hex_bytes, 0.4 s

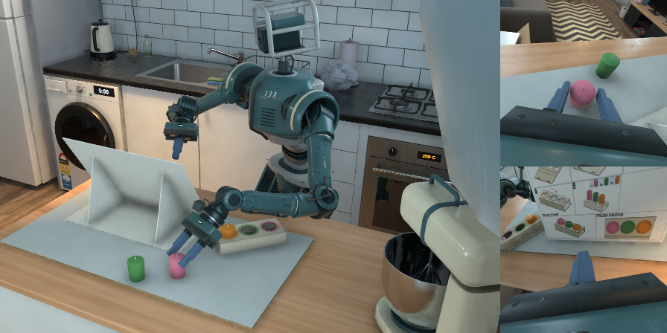R -243 721 1641, -12 57 -81, -99 1 15, 0. L -183 807 1166, -64 58 -51, -62 1 79, 50. Base. Camera 869, 0 42 91, 100 -1 0

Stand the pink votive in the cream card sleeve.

800800800800800800FFF80E7FB7F6800800800B42800800800
